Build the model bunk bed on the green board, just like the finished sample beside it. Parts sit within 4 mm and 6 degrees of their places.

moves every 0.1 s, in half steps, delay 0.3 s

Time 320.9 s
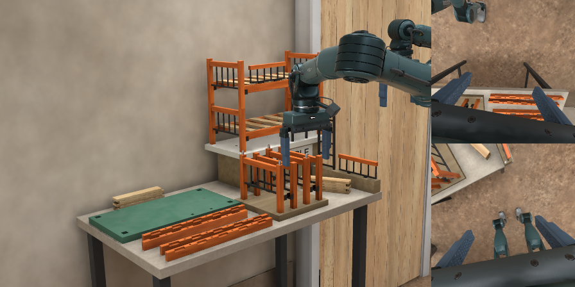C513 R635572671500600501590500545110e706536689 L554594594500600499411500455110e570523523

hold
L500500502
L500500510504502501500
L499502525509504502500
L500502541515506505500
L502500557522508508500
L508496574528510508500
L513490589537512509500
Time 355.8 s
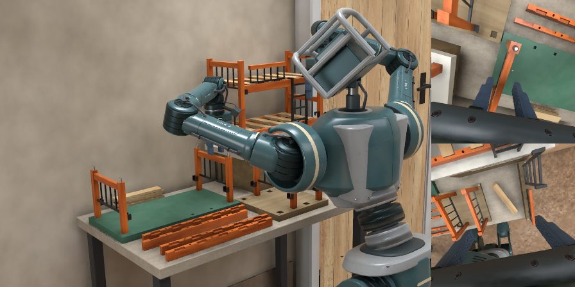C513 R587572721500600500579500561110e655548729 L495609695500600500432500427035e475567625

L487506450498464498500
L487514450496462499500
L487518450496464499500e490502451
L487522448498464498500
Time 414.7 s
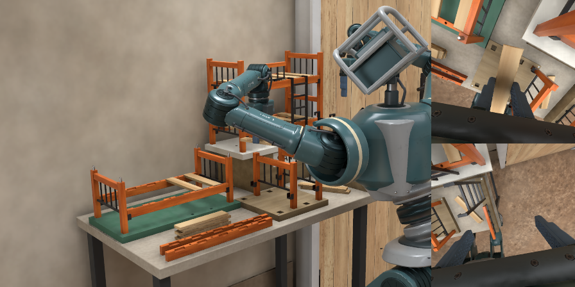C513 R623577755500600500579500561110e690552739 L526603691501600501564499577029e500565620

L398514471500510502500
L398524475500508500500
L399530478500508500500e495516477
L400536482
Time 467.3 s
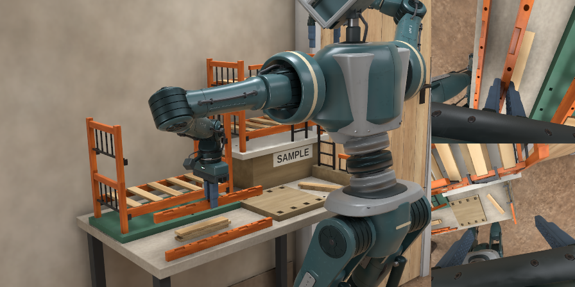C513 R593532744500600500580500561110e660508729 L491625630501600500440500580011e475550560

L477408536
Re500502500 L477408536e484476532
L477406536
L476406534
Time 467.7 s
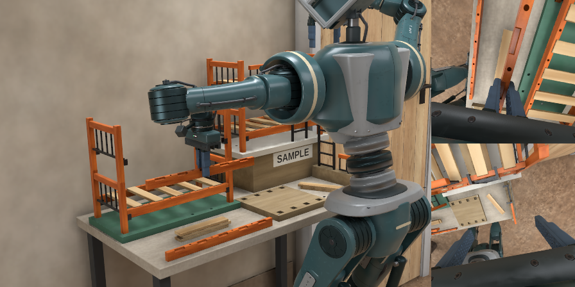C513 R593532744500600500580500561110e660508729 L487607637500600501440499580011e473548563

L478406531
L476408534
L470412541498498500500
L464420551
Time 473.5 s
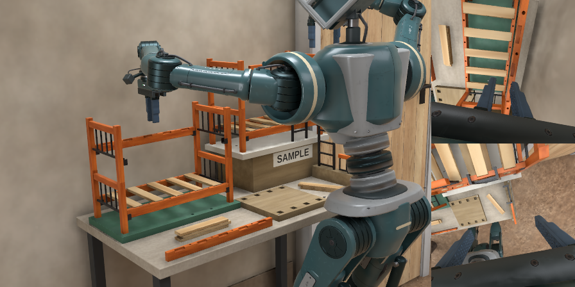C513 R593532744500600500580500561110e660508729 L454579683500600501457499590026e467536611

L565492478500534498500
L567494478500534498500
L572496474500536500500
L576500472500536500500
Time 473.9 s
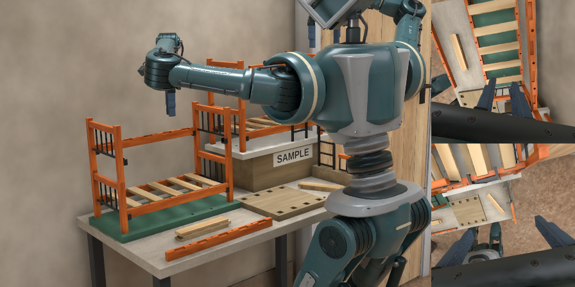C513 R593532745500600500580500561110e660508729 L466576679500600501479499598026e466535605

L575504470498534498500
L568508471498534498500
L557514478500534498500
L544520485500534498500
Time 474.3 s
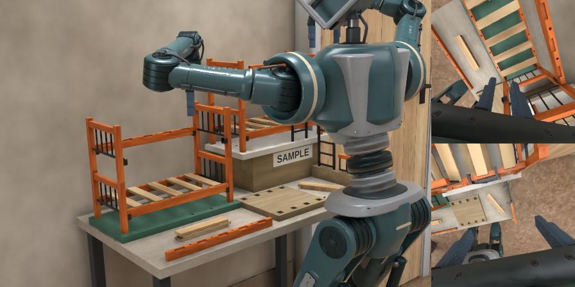C513 R593532744500600500580500561110e660508729 L484576672500600500509500600026e466535602

L532524487500530500500
L521526492500524500500
L511520496500514500500
L504510499
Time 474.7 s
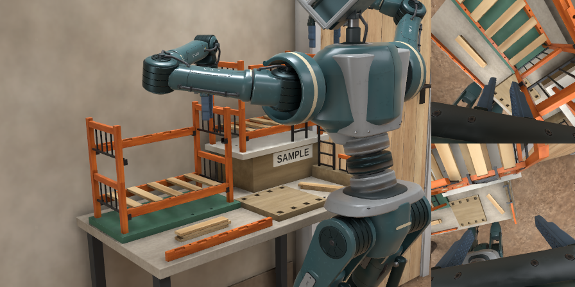C513 R593532744500600500580500561110e660508729 L493580669500600500532500595026e465537601

hold
L500500500498500498500
hold
L500500500500500500500
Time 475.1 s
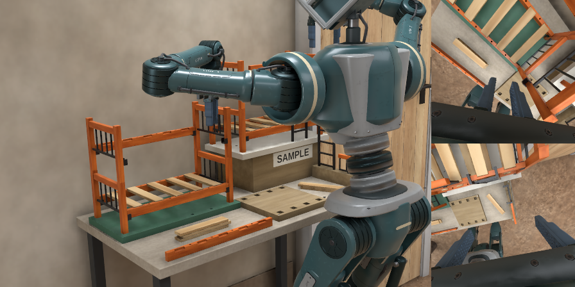C513 R593532744500600500580500561110e660508729 L494582669500600500536500593026e465538601

B500501500
L500500500 B499504500
B497508500
B495513500
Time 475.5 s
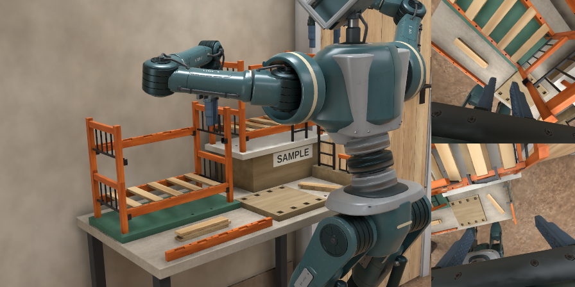C513 R593533744500600500580500561110e660508729 L494582668500600500536500593026e465538601

B494517500
B493521500
B492525500
B491528500
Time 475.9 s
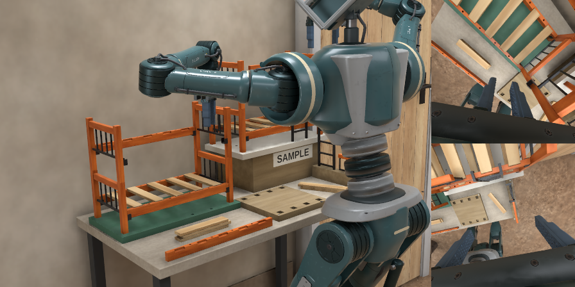C513 R590532739500600500580500561110e657508724 L491582663500600500536500593026e462538596

B490530501
B489532501
B489535500
B489536500
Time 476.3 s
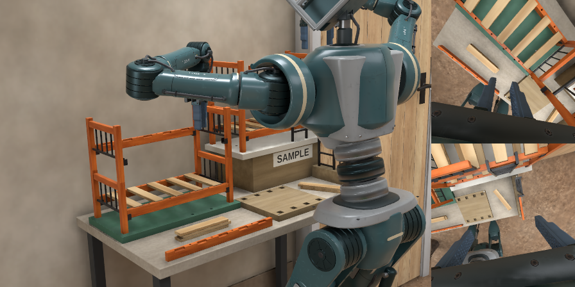C513 R582532728500600500579500561110e650508714 L483582652500600500536500593026e455538586

B488536500
B487537500
B487537500
B488536501
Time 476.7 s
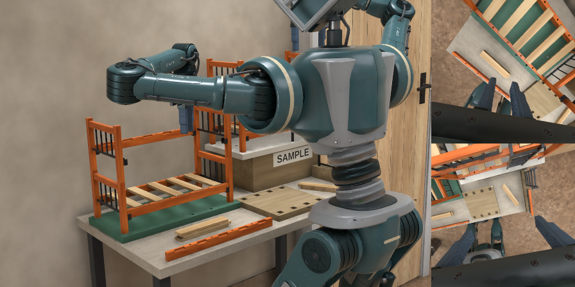C513 R572533714500600500579500561110e640508700 L473583638500600500536500593026e446538572

B489535501
B489534500
B490531500
B491528500
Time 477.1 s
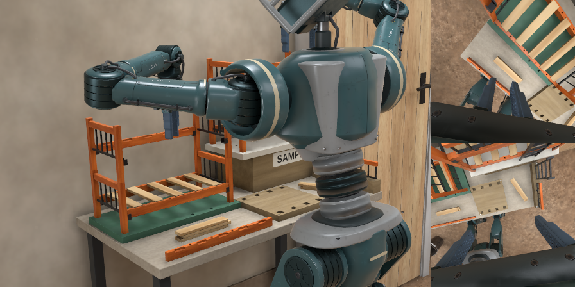C513 R563533700500600500579500561110e630508686 L464583624500600500536500593026e436538557

B492525500
B493522500
B494518500
B495514500
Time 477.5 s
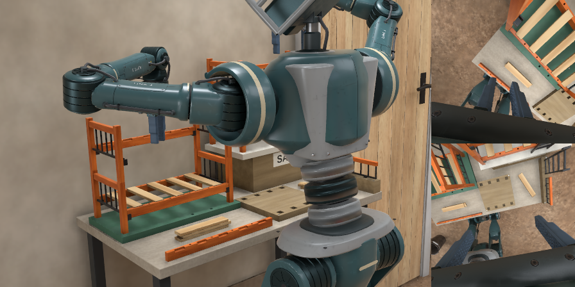C513 R556532690500600500579500561110e623508675 L457583614500600500536500593026e429538547

B496510500
B498506500
hold
hold
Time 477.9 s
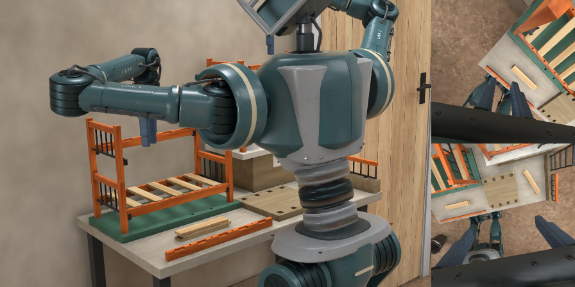C513 R552532685500600500579500561110e619508669 L454583608500600500536500593026e425538541

hold
hold
hold
hold
